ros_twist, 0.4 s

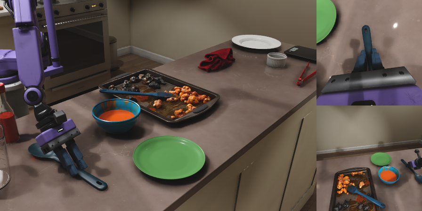R 575 -78 18, 63 8 -77, 13 -99 0, 19. Camera 1194 -430 570, -61 64 -47, 72 69 1

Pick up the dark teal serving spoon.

twist: {linear: {x: 0.000, y: 0.003, z: 0.010}, angular: {x: 0.00, y: 0.00, z: 0.00}}
gripper: {position: 0.000}
